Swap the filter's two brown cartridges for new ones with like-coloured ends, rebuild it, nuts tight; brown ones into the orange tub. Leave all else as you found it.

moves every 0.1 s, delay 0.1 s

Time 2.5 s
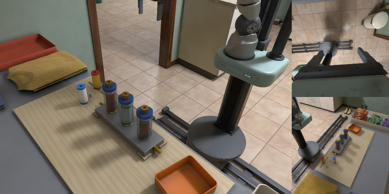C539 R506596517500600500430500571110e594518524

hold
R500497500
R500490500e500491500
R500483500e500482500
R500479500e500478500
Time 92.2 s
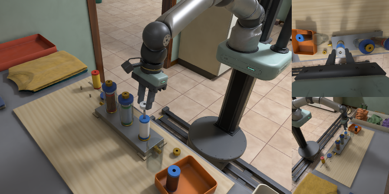C539 R502625391487598488433500574029e568555465

hold
hold
R500502500
R500504500
R500505500
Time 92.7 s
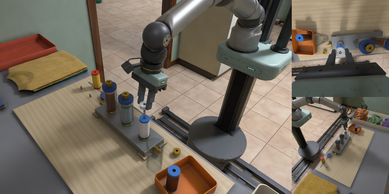C539 R502626391487598489433500574029e568555465

R500505500
R500506500
R500505500
R500503500
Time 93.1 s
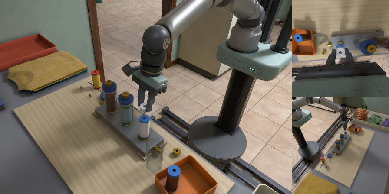C539 R502628391487598489433500574029e568555465

hold
hold
hold
R500512500
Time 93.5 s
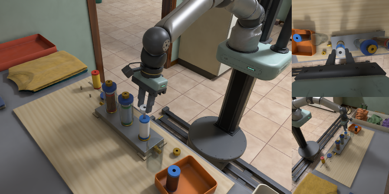C539 R502629391487598489433500574029e568555465

R500524500
R500525500
R500517500
R500508500
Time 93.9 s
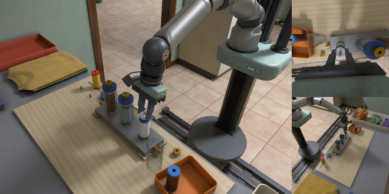C539 R502638391487598489433500574029e567558464

hold
hold
R500501500500500500518
hold
hold
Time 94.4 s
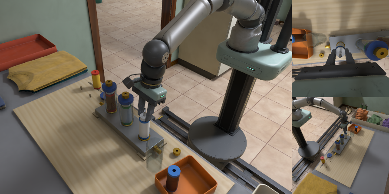C539 R502639391487599489433500574047e567559464

hold
R500491500499498500500
R500476500497496501500
R501467498495493503500
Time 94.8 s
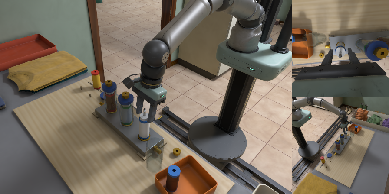C539 R502636391487598487431501573047e568555465

R502469494494490504500
R504482483494489504525
R508497468494489505500
R512510457493489506500
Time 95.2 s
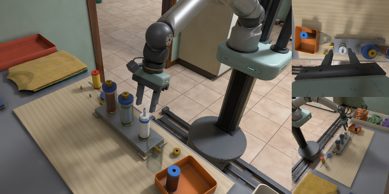C539 R503625385484596476421502562065e569551467

R514518452493489506500
R512522458494490505500
R510526466495492504500
R505520480497495503500
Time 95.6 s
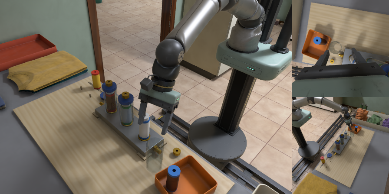C539 R509633366482592465412501548072e570561459

R502509492
R500501499499500501500
hold
R500500500
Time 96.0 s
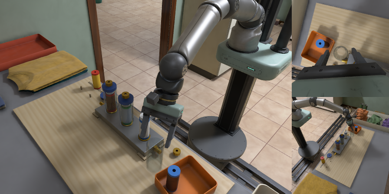C539 R510637363480590462411500546072e571563458

hold
R500507500
R500519500
R500524500
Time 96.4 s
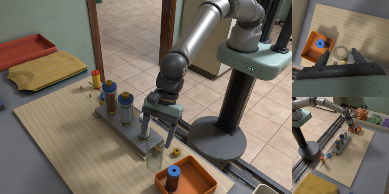C539 R510639363480590462411500546072e570564458

R500519500
R500512501
R500508500
R500505500
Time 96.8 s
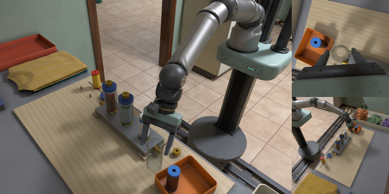C539 R510647363480590462411500546072e570567457

R500502500
hold
R500500500500500499477
R500500500
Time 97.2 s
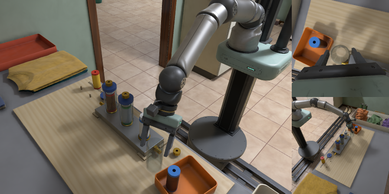C539 R510648363480590462411500546071e569568457

hold
hold
hold
R500500500500500500493
R500500500500500500504
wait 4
R500486500
R500470501
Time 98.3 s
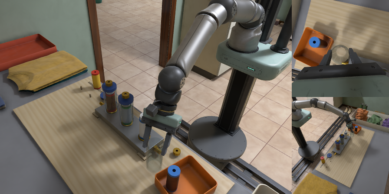C539 R510647363481591462411501546054e570567457

R499457504
R498453507
R496451510
R496451513
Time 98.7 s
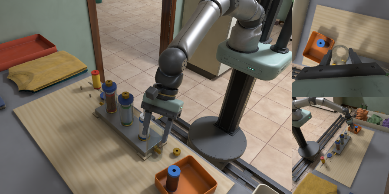C539 R509626366481591462411501546054e571557461

R495453516
R494454519
R494455522
R493457525e500477521
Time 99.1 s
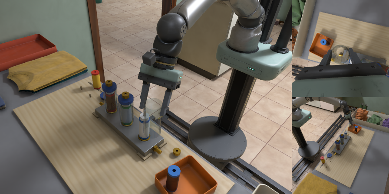C539 R507608373481591462411501546054e572546468

R491461527e499479522
R491469528e500481521
R493485524501500500500e500485518
R494503519
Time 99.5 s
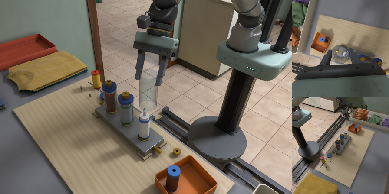C539 R503593385481591462411500546054e572537477

R495524512
R498538507
R500538503
R500530501
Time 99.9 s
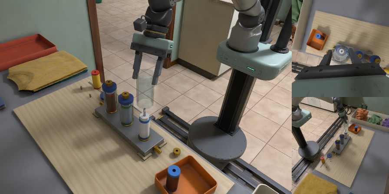C539 R502604389481591463411500546054e570537480

R500516500
R500505500
hold
hold
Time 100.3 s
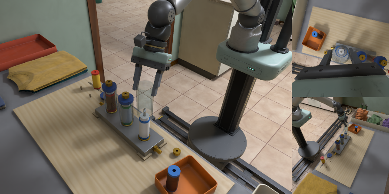C539 R502610389481591463411500546054e569538479

R500516500
R500532500
R499543500
R500544500499500501500
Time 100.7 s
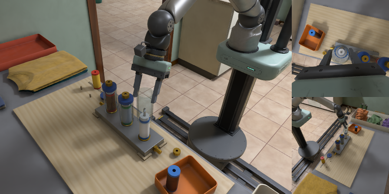C539 R501622389481591463411500546054e567541478

R501544501
R500539500
R500528500
R500516500
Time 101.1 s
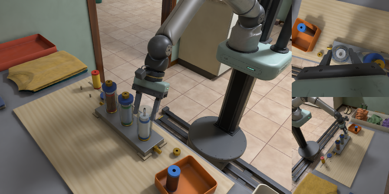C539 R502639389480590462411500546054e564547476

R500506501
hold
hold
R500501500501500500518
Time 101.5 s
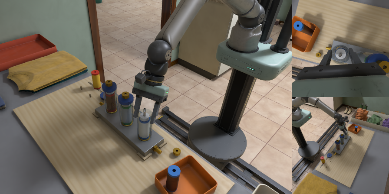C539 R502640389480590462411500546054e564548476

hold
hold
hold
R500491500
R500477500
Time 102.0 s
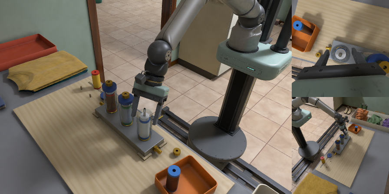C539 R501639389480591463411500546072e564547475

R500464501
R500459503501499500500
R498464511503497499500
R496477524504495499500
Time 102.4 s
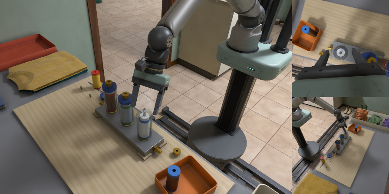C539 R502625390481591463411499545072e567541479

R493493537504495499500
R493506546504495499500
R492515550505494498500
R490518549505494498500
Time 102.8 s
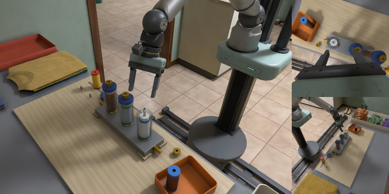C539 R498623407485593468407498537072e564536489

R488520547504495499500
R484521546504495499500
R479521544504494498500
R473522541504494498500
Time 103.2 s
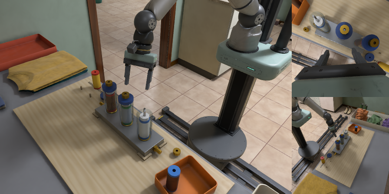C539 R492632428489596473404497529072e558537499

R468522536504495498500
R463521532505495498500
R460522530505494499500
R460523528504494499500
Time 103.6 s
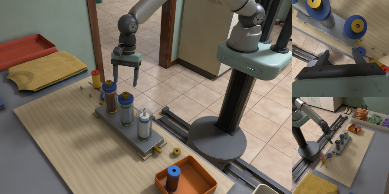C539 R475643445495598479402499519072e548551503

R462526525503495499500
R464530523502496499500
R472533518
R482534512501500500500
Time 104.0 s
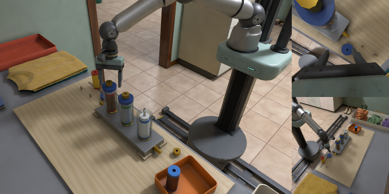C539 R461653454498598482401500513072e539572503

R491526506
R496513501
R499502500
hold
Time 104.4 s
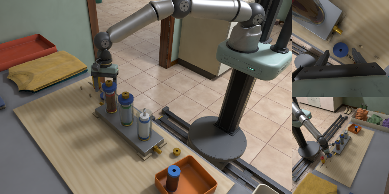C539 R457662456498598483401500514072e538579502

hold
hold
R500509500
R500517500
